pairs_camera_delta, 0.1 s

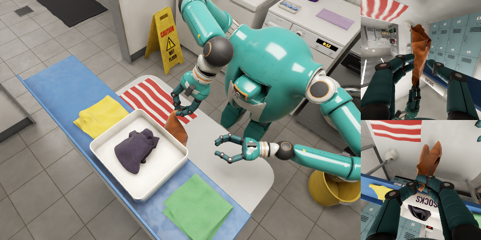R -3 -35 717, -40 55 73, 76 65 -7, 0, tips 0 -5 145, 12 -1 144, -12 4 148. L 148 107 869, -98 -2 17, -11 84 -54, 26, tips 0 22 146, 12 -21 147, -12 -21 146. Base. Camera 1809, 2 -55 -83

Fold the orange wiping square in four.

R: position x=+0 y=+2 z=-1 rotation rx=-2.7 ry=+3.2 rz=+4.4 grip=+1 thumb thumb_x=+0 thumb_y=+31 thumb_z=-22 index index_x=+0 index_y=-18 index_z=-11 middle middle_x=+0 middle_y=-27 middle_z=-17 | L: position x=+0 y=-3 z=-1 rotation rx=+0.0 ry=-0.4 rz=-1.5 grip=+1 thumb thumb_x=+0 thumb_y=+0 thumb_z=+0 index index_x=+0 index_y=+0 index_z=+0 middle middle_x=+0 middle_y=+0 middle_z=+1 | base forward=+0 left=+0 turn_left=+0.0
